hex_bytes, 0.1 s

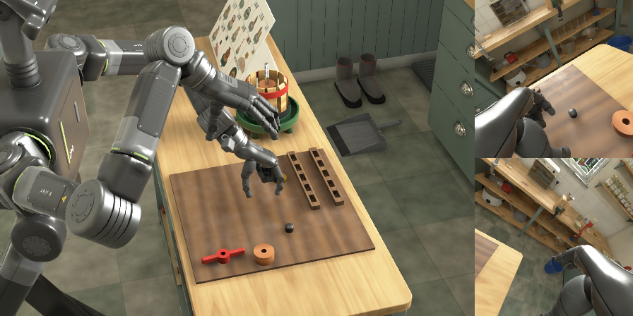R -25 843 1157, 7 100 -6, 100 -7 6, 96, tips 15 -12 123, 21 106 124, 4 106 125, -13 107 122, -28 104 102. L 17 1244 1450, 2 97 -25, -99 -1 -11, 37, tips 15 -11 124, 15 -82 125, 6 -44 74, -10 -41 66, -21 -39 60. Base. Camera 1357, -2 62 79, 100 4 0

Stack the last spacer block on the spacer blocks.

7F980180280080080000080080080080080080080080080080080080080080080090483589E81D8087B09E4800800800800800800800800800800800800800800800800800800
